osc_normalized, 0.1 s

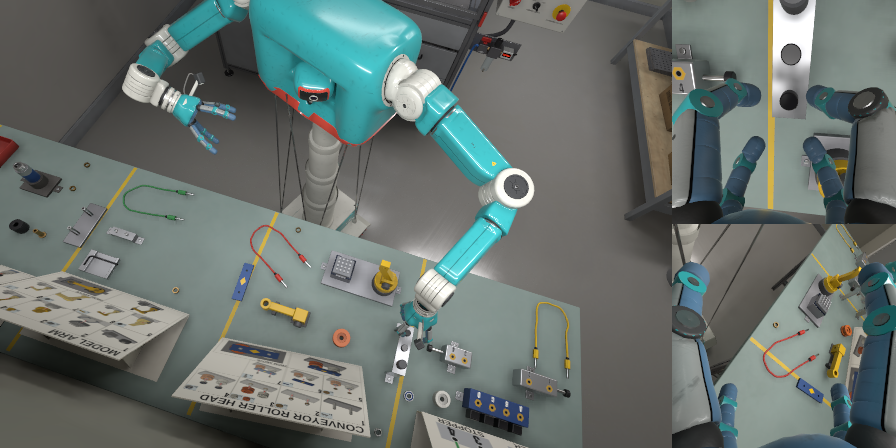R 343 -97 322, -41 76 -51, 89 46 -3, 126, tips 0 -73 123, 72 0 123, 0 72 123, -72 0 123. L 380 631 151, 17 18 -97, 93 -36 10, 50, tips 0 31 123, 32 0 123, 0 -32 123, -32 0 123. Base. Camera 674 501 1080, -38 -22 -90, -64 76 9

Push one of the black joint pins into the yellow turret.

[0.000, 0.000, 0.000, 0.000, 0.000, 0.000, -1.00, 0.000, 0.000, 0.000, 0.000, 0.000, 0.000, 0.000, 0.000, 0.000, 0.000, 0.000, 0.000, 0.010, 0.003, -0.033, -0.064, 0.083, -0.018, 0.35, 0.000, -0.016, 0.000, -0.016, 0.000, 0.000, 0.000, 0.013, 0.000, 0.012, 0.000, 0.000, 0.000, 0.000, 0.000]
